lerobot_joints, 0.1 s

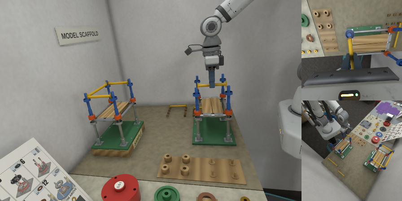R joints -19 4 123 0 54 3, 423 125 1082, -1 0 -100, 27 -96 0, 11. Torso joints 528. Base. Camera 262 864 1317, 50 -79 -35, -86 -49 -14
{"j1.pos": -19.0, "j2.pos": 3.8, "j3.pos": 122.5, "j4.pos": 0.1, "j5.pos": 54.0, "j6.pos": 3.1, "grip.pos": 10, "t1.pos": 527.8, "forward.pos": 0.0, "left.pos": 0.0, "turn_left.pos": 0.0}

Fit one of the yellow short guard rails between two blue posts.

{"j1.pos": -19.0, "j2.pos": 5.1, "j3.pos": 124.0, "j4.pos": 0.1, "j5.pos": 51.1, "j6.pos": 3.1, "grip.pos": 0, "t1.pos": 527.8, "forward.pos": -0.2, "left.pos": 0.0, "turn_left.pos": 0.0}
